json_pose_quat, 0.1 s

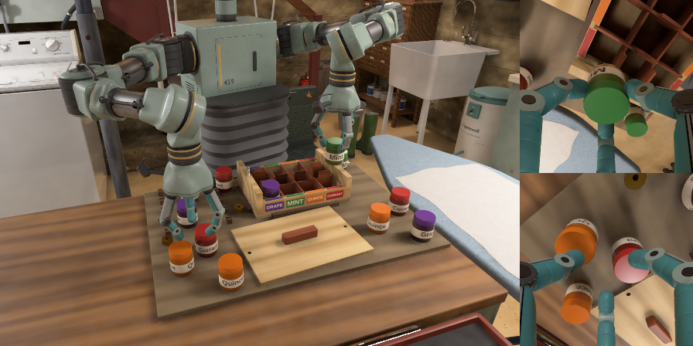R 565 -371 102, -1 0 -100, -22 97 1, 50, tips 0 -33 147, 28 16 147, -29 16 147. L 510 42 162, 0 0 -100, -71 -71 0, 39, tips 0 28 146, 24 -14 146, -23 -14 146. Base. Camera 1157 -578 549, -75 46 -47, 53 85 -1
{"right": {"position": [0.565, -0.371, 0.102], "rotation": [0.003, 0.113, -0.994, -0.002], "gripper": 0.050, "thumb": [0.000, -0.033, 0.147], "index": [0.028, 0.016, 0.147], "middle": [-0.029, 0.016, 0.147]}, "left": {"position": [0.510, 0.042, 0.162], "rotation": [0.002, 0.924, -0.382, -0.001], "gripper": 0.039, "thumb": [0.000, 0.028, 0.146], "index": [0.024, -0.014, 0.146], "middle": [-0.023, -0.014, 0.146]}, "base": [0.000, 0.000, 0.000]}

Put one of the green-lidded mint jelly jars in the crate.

{"right": {"position": [0.577, -0.407, 0.100], "rotation": [-0.001, 0.060, -0.998, -0.003], "thumb": [0.000, -0.032, 0.147]}, "left": {"position": [0.501, -0.022, 0.157], "rotation": [0.001, 0.908, -0.418, -0.002], "gripper": 0.024, "thumb": [0.000, 0.018, 0.143], "index": [0.012, -0.007, 0.141], "middle": [-0.011, -0.007, 0.140]}}
